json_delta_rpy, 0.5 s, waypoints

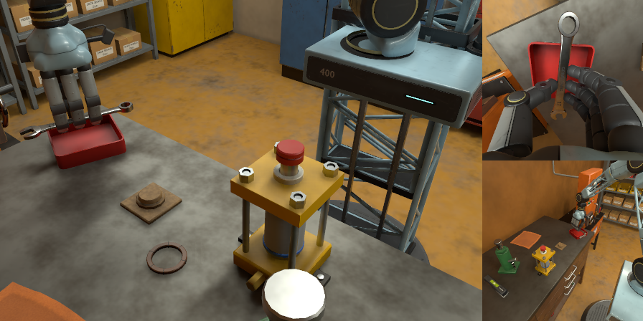R 611 -364 970, 2 7 -100, 41 91 7, 12, tips 0 -21 176, 30 16 178, 0 14 178, -30 13 178. Base. Camera 1010 342 1398, -65 -49 -58, -61 79 0

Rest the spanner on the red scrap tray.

{"arm": {"position": {"x": 0.8, "y": -0.2, "z": -19.9}, "rotation": {"roll": 0.1, "pitch": -0.4, "yaw": -0.1}, "grip": 0.00, "thumb": {"thumb_x": 0.0, "thumb_y": 24.5, "thumb_z": -10.9}, "index": {"index_x": 0.0, "index_y": -12.2, "index_z": -4.4}, "middle": {"middle_x": 0.0, "middle_y": -13.3, "middle_z": -5.3}, "ring": {"ring_x": 0.0, "ring_y": -12.2, "ring_z": -5.0}}}
